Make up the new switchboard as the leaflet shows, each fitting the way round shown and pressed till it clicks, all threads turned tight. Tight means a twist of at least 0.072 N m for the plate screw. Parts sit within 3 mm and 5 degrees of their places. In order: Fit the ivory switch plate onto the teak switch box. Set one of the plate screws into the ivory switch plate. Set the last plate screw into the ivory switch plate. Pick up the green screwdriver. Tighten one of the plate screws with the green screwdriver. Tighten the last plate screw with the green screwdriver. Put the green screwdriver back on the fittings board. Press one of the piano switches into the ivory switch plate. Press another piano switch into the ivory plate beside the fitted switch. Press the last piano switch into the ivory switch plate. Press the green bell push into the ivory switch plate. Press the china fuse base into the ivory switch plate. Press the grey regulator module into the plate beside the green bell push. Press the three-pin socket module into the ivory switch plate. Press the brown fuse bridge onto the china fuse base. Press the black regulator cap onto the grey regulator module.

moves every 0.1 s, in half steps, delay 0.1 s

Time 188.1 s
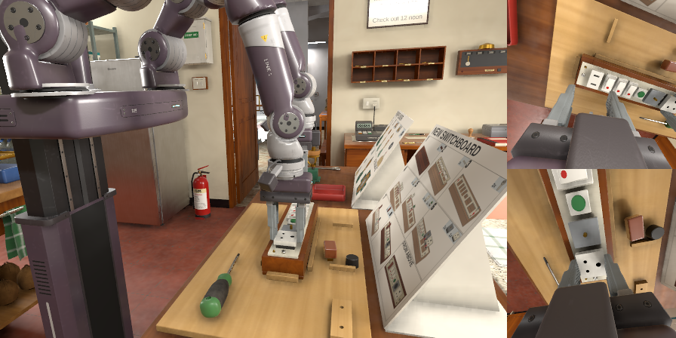C514 R514576399500600500596500472043e487455399 L528560451500600500485500401055e497441464

R498522501
R498524501
R498522501
R498514501
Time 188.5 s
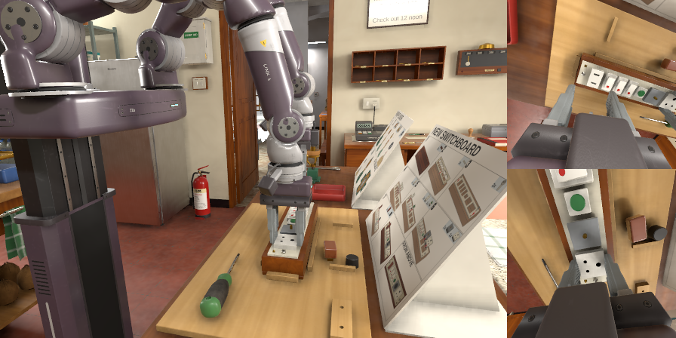C514 R514576399501600499596499472043e487456398 L527560451500600500485500401055e497441464

R498504501
R498502501
hold
hold
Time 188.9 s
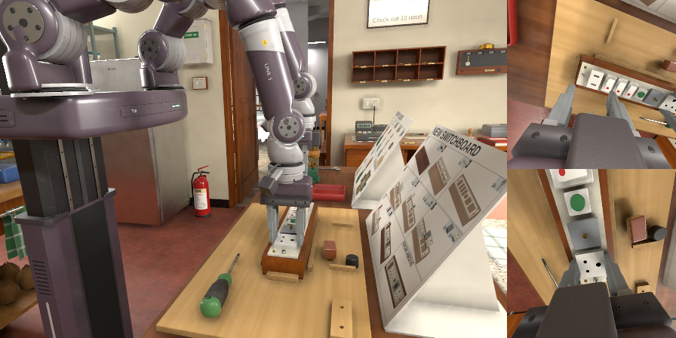C514 R514576399501600500596499472043e487455399 L528561451500600500485500401055e497441464

hold
R498502501500500500512 L502504483
R497498499 L505512460
R499478494 L508520433
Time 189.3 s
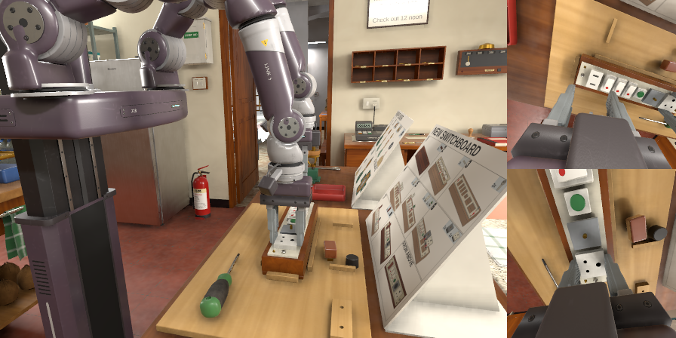C514 R514576399501600499596499472043e487455399 L528561450500600500485500401055e497442463

R503454480500502500493 L512526412
R507446443501504502500 L511528402
R510448409501506502493 L512530399
R514450395500508500500 L513530398
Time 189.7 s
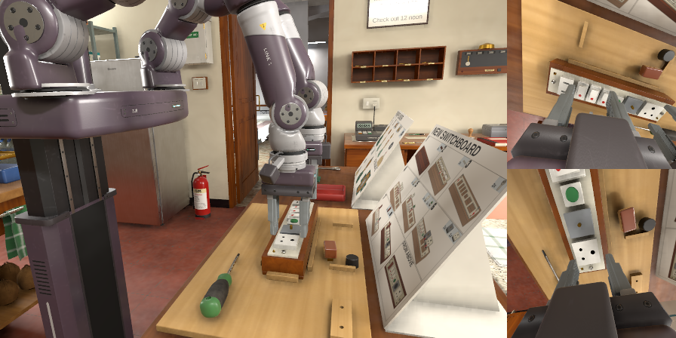C514 R515569393500600500596500471048e485449394 L531567433500600500485500401055e497451453

R514456400500508500500 L513530398
R511468422500506500500 L511528406
R508478449498504501500 L511526418
R503488477 L508518440
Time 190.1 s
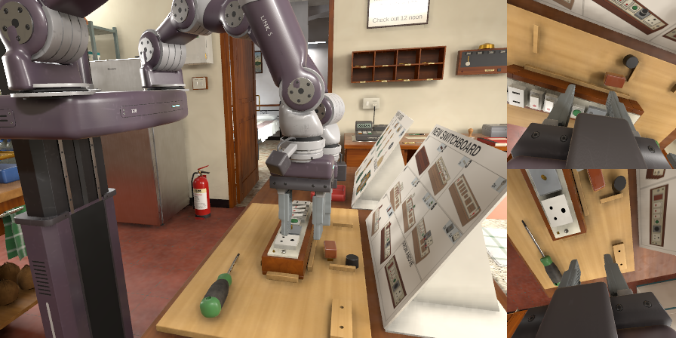C514 R519559371500600501594500465043e482443379 L534574409499600501485501401055e496468439

R500494496498500501497 L504512463
L502504483
L500500496
hold
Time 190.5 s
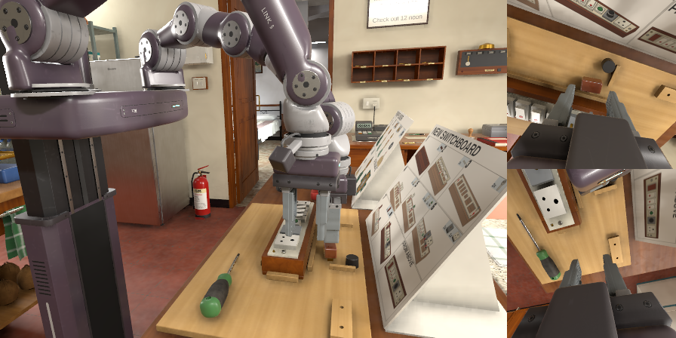C514 R519558370500600500594500465040e482443379 L535577401500600500485500401055e495473437

hold
L499498503
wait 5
L499498503
hold
hold
L498498504
hold
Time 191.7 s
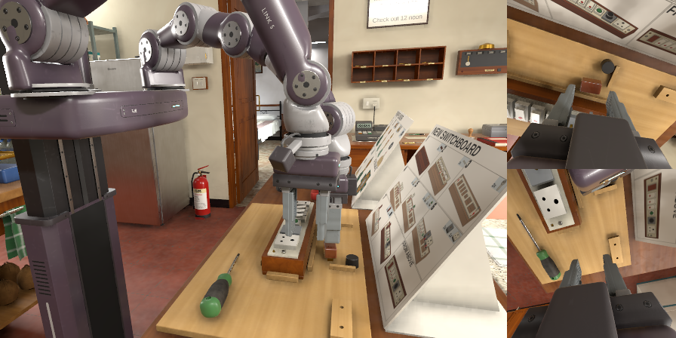C514 R519559370500600500594500465040e482443379 L535577402500600500485500401055e495473437

L498508504
L498528504500498500500
L498538504500496500500
L498540504
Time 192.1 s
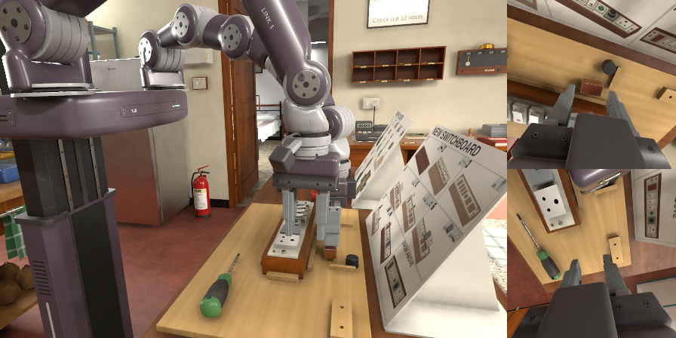C514 R519559370500600500594500465040e482443379 L535579402500600500486500401055e496476437

L499530503
hold
hold
hold
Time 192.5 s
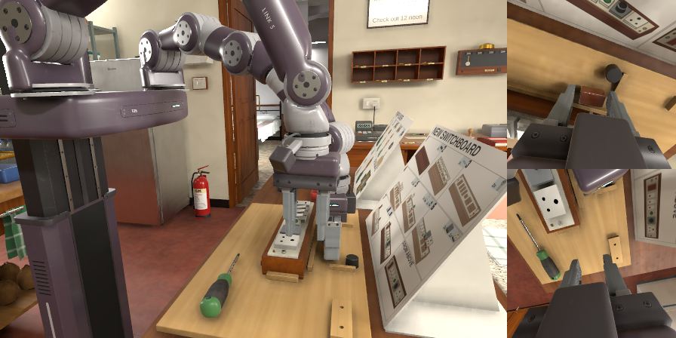C514 R519559370500600500594500465040e482443379 L535586402500600500487500401055e496482437

hold
L498498501500500500460
L498498501500500500460
L498498504499500498461
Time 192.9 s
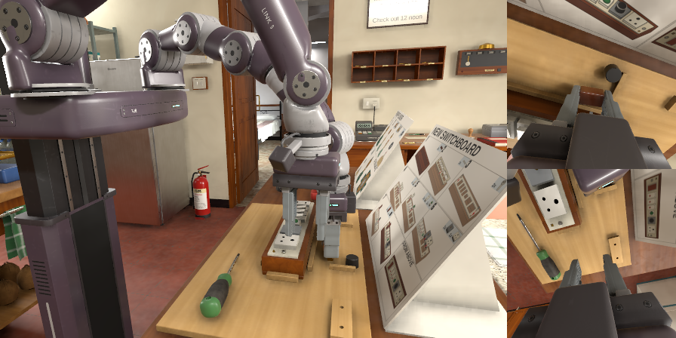C514 R519559370500600500594500465040e482443379 L535586402500600500487500401039e496483437

hold
L497498502500500500500
L498498501
hold
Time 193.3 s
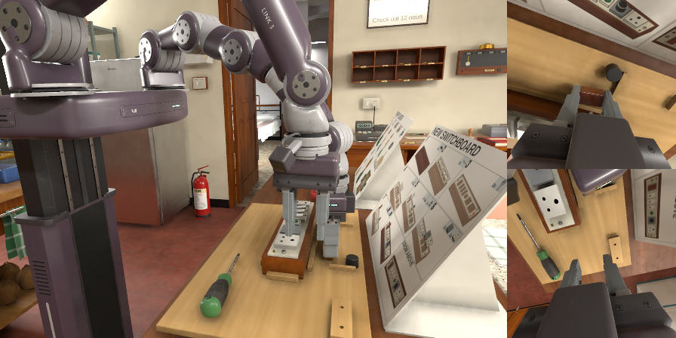C514 R519559370500600500594500465040e482443379 L535586402500600500487500401039e495482437

hold
L499478503
L498454504500498500500
L494426515500488500500
